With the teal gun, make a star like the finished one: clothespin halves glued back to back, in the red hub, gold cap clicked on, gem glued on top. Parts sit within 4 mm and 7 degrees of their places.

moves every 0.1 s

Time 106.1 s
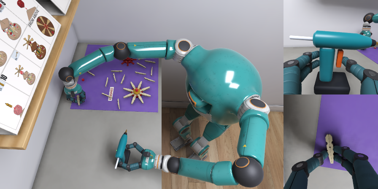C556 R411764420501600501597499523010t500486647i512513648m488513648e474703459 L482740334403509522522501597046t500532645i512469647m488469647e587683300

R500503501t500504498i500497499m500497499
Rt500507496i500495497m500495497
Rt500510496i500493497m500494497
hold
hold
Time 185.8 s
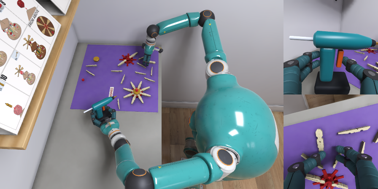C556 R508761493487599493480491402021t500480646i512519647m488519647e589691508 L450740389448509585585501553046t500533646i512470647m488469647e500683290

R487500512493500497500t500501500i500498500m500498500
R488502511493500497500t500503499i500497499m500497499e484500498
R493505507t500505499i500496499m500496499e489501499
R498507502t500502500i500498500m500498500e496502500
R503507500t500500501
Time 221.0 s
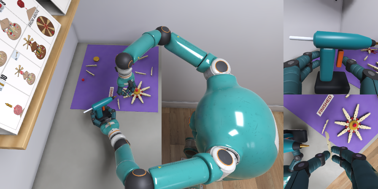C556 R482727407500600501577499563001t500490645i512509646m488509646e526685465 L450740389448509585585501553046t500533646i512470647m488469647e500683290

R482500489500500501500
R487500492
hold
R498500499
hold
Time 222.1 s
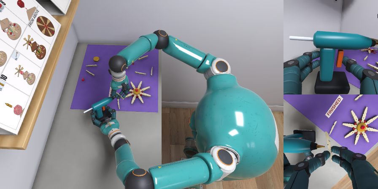C556 R476727403498600502575500566001t500490645i512509646m488509646e523685459 L450740389448509585585501553046t500533646i512470647m488469647e500683290

hold
Lt500493498i500505499m500505499
Lt500489497i500508498m500508498
Lt500488497i500509498m500509498
hold
hold
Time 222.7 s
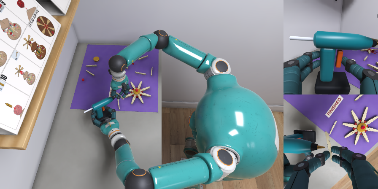C556 R476727403498600501575501566001t500490645i512509646m488509646e523685459 L450740389448509585585501553043t500531645i512471646m488470646e500683290

hold
Lt500492498i500507499m500507499
Lt500493499i500506499m500506499
Lt500494499i500505499m500505499
hold
Lt500494499i500504499m500504499
hold
Lt500495499
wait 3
R509500506
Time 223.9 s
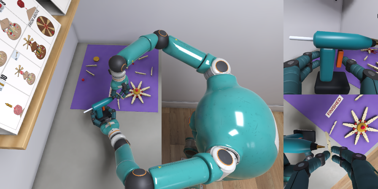C556 R476727403498600501575501566001t500490645i512509646m488509646e523685459 L450740389448509585585501553045t500532646i512470647m488469647e500683290

R519500514
R525502523
R527504531500498499500
R523508541499494497500i500493497m500496499
R518512549499489495500
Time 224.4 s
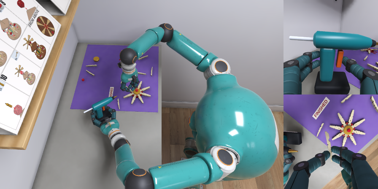C556 R488729417499600501573500569001t500490645i512509646m488509646e532687476 L450740389448509585585501553045t500532646i512470646m488469647e500683290

R516514554499487494500
R515514555498488494500
R515516554498488495500
R515517554498487495500e532507527
R515519554498487495500e532507524
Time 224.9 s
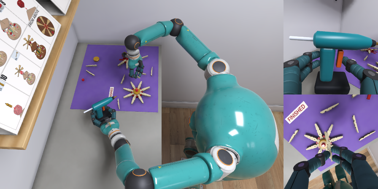C556 R496737447509600498554497584001t500490645i512509646m488510647e548693494 L450740389448509585585501553045t500532646i512470646m488469647e500683290

R514521553498489496500e531508521 Li500504500
R514526551498490496500e529509518
R513528547498491497500e525507514 Lm500504500
R510530537499493497500
R507529527499495498500
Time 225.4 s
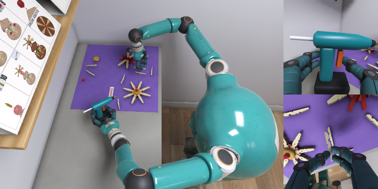C556 R502749470516599496540498592001t500490645i512509646m488510647e562697503 L450740389448509585585501553046t500532646i512469647m488469647e500683290

R504523515499497499500
R502517507
R500509502
R500503500501500500500
hold
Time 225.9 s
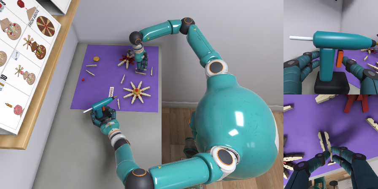C556 R504759476517598496536498593001t500490645i512509646m488510647e564700504 L450740389448509585585501553046t500532646i512469647m488469647e500683290

hold
R499503496502500499500
R498506493504500498500
R497506493503500498500
R498504495502500498500
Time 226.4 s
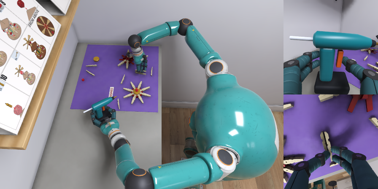C556 R503761474519598500536493593001t500490645i512509646m488510647e561701503 L450740389448509585585501553046t500532646i512469647m488469647e500683290

R499503496
R499501497t500505498i500495498
Rt500502499i500498499m500499499
Rt500499500i500501500m500501500
Rt500498500i500502500m500502500
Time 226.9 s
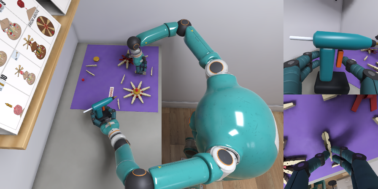C556 R502761473521598501536492593002t500490645i512509646m488510647e560701502 L450740389448509585585501553046t500532646i512469647m488469647e500683290

Rt500497500i500503500m500504500
Rt500496500i500504500m500505500
Rt500492500i500508500m500508500
hold
Rm500504500
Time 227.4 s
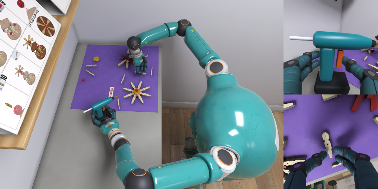C556 R502761473520598500536492593018t500482645i512516646m488517647e560701502 L450740389448509585585501553046t500532646i512469647m488469647e500683290

hold
hold
hold
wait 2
R499502499500495507500
R499504499499489513500
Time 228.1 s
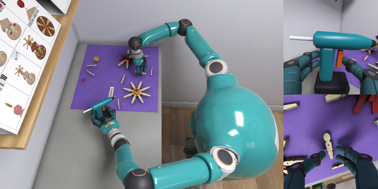C556 R502762473517599501534493594021t500480645i512519646m488519647e561701503 L450740389448509585585501553046t500532646i512469647m488469647e500683290

R499505500499488514500
R499506500499491512500
R499506500499495507500
R500504500t500504500i500496500m500495500
R500502500500500500500i500495500
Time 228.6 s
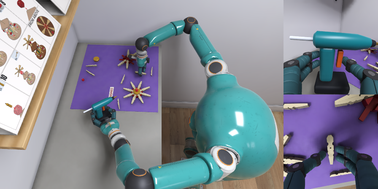C556 R501764473500600500521500598019t500482645i512517647m488518647e569700506 L450740389448509585585501553046t500532646i512469647m488469647e500683290

Rt500505500m500495500
Rt500505500i500495500m500494500
Rt500504500i500495500
Rt500505500i500495500m500493499
R499503498t500499500i500500499m500493499
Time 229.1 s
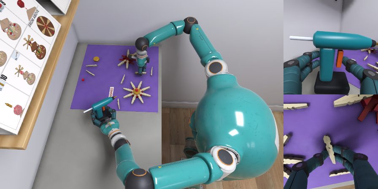C556 R501764473500600501521499598011t500487646i512512647m488517648e569700506 L450740389448509585585501553046t500532646i512469647m488469647e500683290

Rt500499500m500492499
Rt500504498i500496498m500495498
Rt500508497i500493498m500493497
Rt500510496i500492498m500493497
Rm500493498
Rt500508497
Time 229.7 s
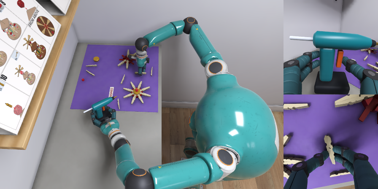C556 R501764473500600500521500598009t500488645i512512647m488515647e568700505 L450740389448509585585501553046t500532646i512469647m488469647e500683290

Ri500492498m500493498
hold
Ri500492497
hold
hold
hold
hold
Ri500492497
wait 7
Ri500491497
hold
Rt500507498
hold
hold
R500500499m500494498
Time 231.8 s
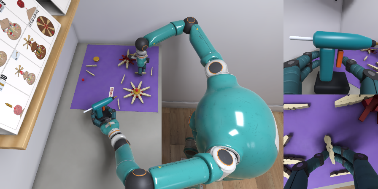C556 R501764473500600500521500598009t500488645i512512647m488515647e569700505 L450740389448509585585501553046t500532646i512469647m488469647e500683290

R500495500t500507497
R500484500
R498476505500505500500t500508497m500495499
R492479516500521500500
R485487526500535500500e494495497
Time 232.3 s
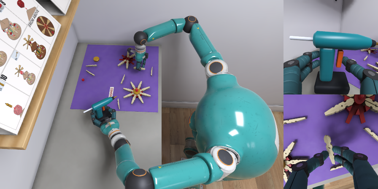C556 R499756477500600500541500591009t500487646i512511647m488514647e569698505 L450740389448509585585501553046t500532646i512469647m488469647e500683290

R482497530500541500500
R483503528500539500500
R488505522500529500500
R493504514500518501500
R497502506
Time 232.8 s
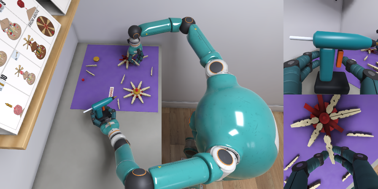C556 R492757488500600500581500559009t500487646i512511647m488514647e565699504 L450740389448509585585501553046t500532646i512469647m488469647e500683290

R500500502501502500500
hold
R500500499500500500500
hold
hold
hold
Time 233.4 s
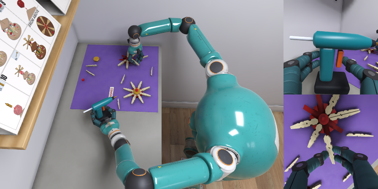C556 R491757488500600500582500557009t500487646i512511647m488514647e565699504 L450740389448509585585501553046t500532646i512469647m488469647e500683290

R501508500500500501500
R502516499
R501515500
R499510501m500496499
R497505503
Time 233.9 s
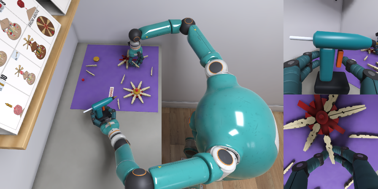C556 R492763488500600500582500557009t500487646i512511647m488515647e565701504 L450740389448509585585501553046t500532646i512469647m488469647e500683290

R495501505
R494500506i500491496
R494500506
R494500506
R495500506
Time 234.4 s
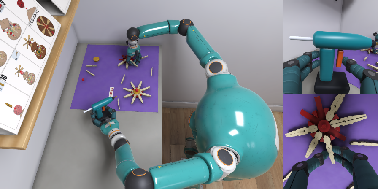C556 R488763492500600500582500557009t500487646i512511646m488514647e563702504 L450740389448509585585501553046t500532646i512469647m488469647e500683290

R497501504i500492497
R499503501t500506498i500494498m500497499
R500503500t500502499i500498499m500499499
Rt500499500i500501500m500501500
Rt500498500i500502500m500502500
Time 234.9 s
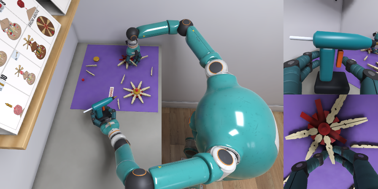C556 R488764492499600500582500557011t500485646i512513647m488515647e562702503 L450740389448509585585501553046t500532646i512469647m488469647e500683290

Rt500497500i500503500m500503500
Rt500496500i500504500m500505500
Rt500496500i500504500m500503500
Rm500501500
Ri500502500
Rm500499499
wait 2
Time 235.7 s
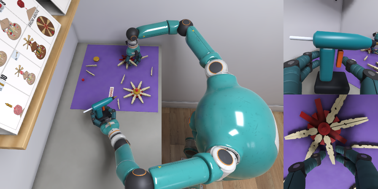C556 R488764492499600500582500557020t500481646i512518647m488518647e562702503 L450740389448509585585501553046t500532646i512469647m488469647e500683290

R500489500
R502478501500498500500t500502499i500499500
R507476505500487500500m500499500
R513483510500474500500t500501500
R519490515500463500500
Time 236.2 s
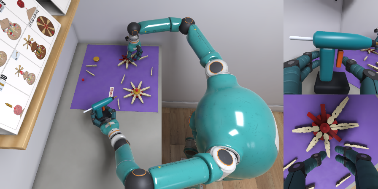C556 R490755495499600500569501572018t500482645i512517647m488518646e565699504 L450740389448509585585501553046t500532646i512469647m488469647e500683290

R523496519501456499500
R525501520501452499500
R524502519500452499500
R522503518500457499500
R518503516501462499500
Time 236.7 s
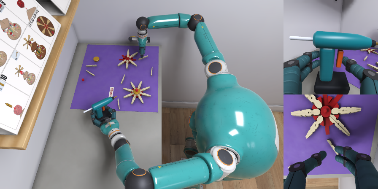C556 R502755504499600500500500600018t500482646i512517647m488517646e578697508 L450740389448509585585501553046t500532646i512469647m488469647e500683290

R513503512501472499500
R509502507500482500500
R505501503500491500500
hold
hold
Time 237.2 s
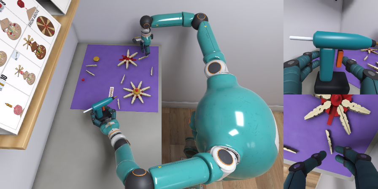C556 R507756508500600500463500593018t500482646i512517647m488517646e582696508 L450740389448509585585501553046t500532646i512469647m488469647e500683290

hold
R500507500e498497499
R499515500500499499500e497499499
R499515500e497502500
R499513500t500505500i500496500m500497500e500505501
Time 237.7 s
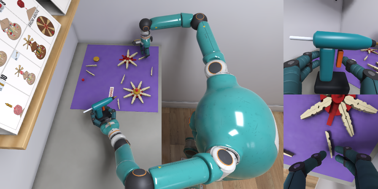C556 R506761508500600500463500593018t500482646i512517647m488517646e581696508 L450740389448509585585501553046t500532646i512469647m488469647e501683290

R500511500t500506500i500495500m500496500e501505501
R500511500t500506500i500495500m500496500e500502500
Rt500506500i500495500m500496500
R500502500t500506500i500495500m500496500
Rt500506499i500495500m500496500
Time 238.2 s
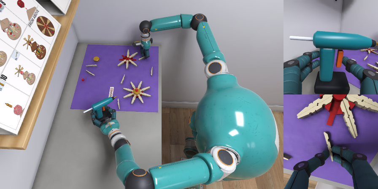C556 R507764508500600500463500593005t500489646i512510647m488512646e581697508 L450740389448509585585501553046t500532646i512469647m488469647e500683290

Rt500506499i500495500m500495500
Rt500502499i500499500m500499500
Rt500505498i500497498m500498499
Rt500509496i500495497m500496498
Rt500510496i500494497m500495498
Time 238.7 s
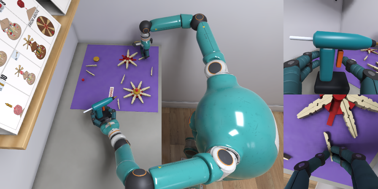C556 R506764508501600500463501593002t500490646i512508647m488510646e581697508 L450740389448509585585501553046t500532646i512469647m488469647e500683290

R500500501
R500490501
R500477498500501500500m500495498
R498468486500505501500
R495465473500510501500
